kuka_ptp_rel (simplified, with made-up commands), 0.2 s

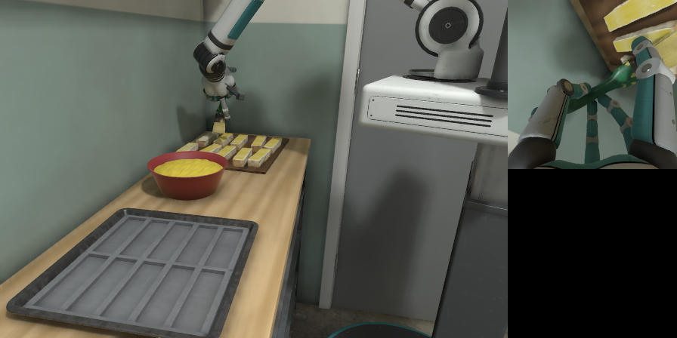R joints -5 49 91 -81 52 41, 735 -131 1008, 37 -75 -55, 90 44 1, 18, tips 0 -17 147, 89 -29 145, 10 13 146, -11 14 147, -96 -31 142. Torso joints 764. Base. Camera -24 902 1205, 49 -80 -34, -85 -52 2

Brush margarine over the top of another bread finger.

PTP_REL {A1 -4.57, A2 -2.67, A3 4.64, A4 -1.43, A5 1.52, A6 3.65}
GRIP(3.3)
SET_middle({middle_x 0.1, middle_y 0.2, middle_z 1.2})
